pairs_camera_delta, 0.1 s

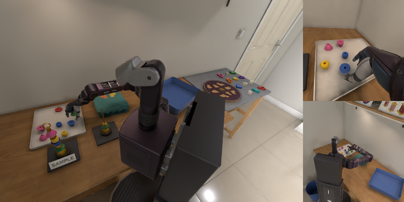R -450 91 768, -21 95 22, -95 -25 16, 30, tips 13 10 105, 12 68 106, 5 37 62, -8 34 56, -18 33 50. Base. Camera 656, 10 -77 -63

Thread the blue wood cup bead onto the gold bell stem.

position x=-5 y=+21 z=+2 rotation rx=+0.0 ry=-0.1 rz=-0.1 grip=-1 thumb thumb_x=-1 thumb_y=-1 thumb_z=+0 index index_x=+0 index_y=+0 index_z=+0 middle middle_x=+1 middle_y=+0 middle_z=+0 ring ring_x=+0 ring_y=+0 ring_z=-1 little little_x=+0 little_y=+0 little_z=-1 | base forward=+0 left=+0 turn_left=+0.0
